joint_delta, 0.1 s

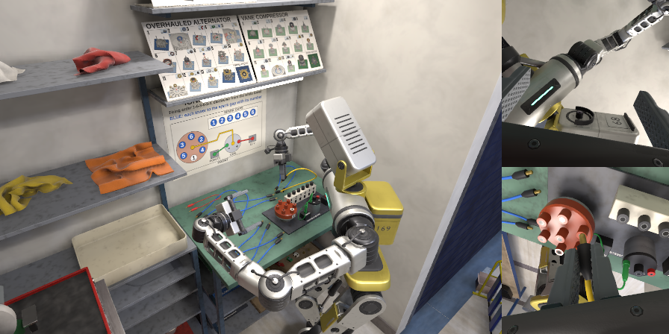R joints 56 110 -61 116 -57 86 27, 245 -407 193, -11 39 -91, -40 -86 -32, 14. L joints 82 33 -76 77 -16 92 -130, 388 37 345, -69 -71 -13, 41 -53 74, 110. Torso joints 410. Base. Camera 342 911 1043, 4 -86 -52, -100 -5 -1

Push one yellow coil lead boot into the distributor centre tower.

R464442557512524571677487 B500500500
